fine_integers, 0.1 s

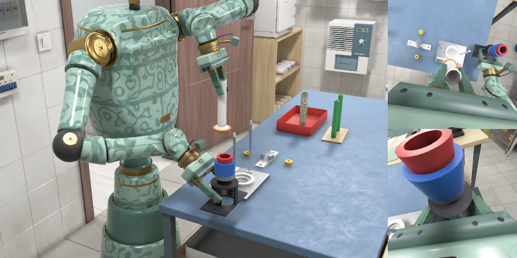R 509 -246 85, 83 0 -55, 0 -100 0, 75. L 397 -43 319, 34 1 -94, 1 -100 -1, 27. Base. Camera 1056 -1315 753, -48 80 -37, 86 51 -2
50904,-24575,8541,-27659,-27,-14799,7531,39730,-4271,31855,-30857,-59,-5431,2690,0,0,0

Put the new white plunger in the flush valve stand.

50908,-24544,8594,-27652,-32,-14819,6520,39679,-4301,26112,-30930,-22,-5438,22,12,-4,0
